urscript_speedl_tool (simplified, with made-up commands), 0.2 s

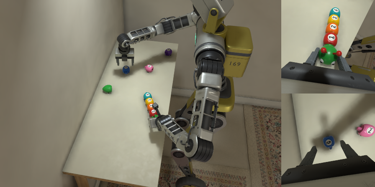R -94 1079 1276, 0 98 21, 100 0 1, 78. L 83 1134 873, -16 74 65, 97 0 23, 55. Base. Camera 1898, 0 73 69, 100 0 0

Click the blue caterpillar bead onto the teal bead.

right: speedl(in_tool([-0.007, 0.000, 0.054, 0.02, 0.00, -0.08]), a=5)
right: rq_move(75)
left: speedl(in_tool([0.000, 0.000, 0.000, 0.00, 0.00, 0.00]), a=5)
left: rq_move(158)
set_base([0.000, 0.000, 0.00])
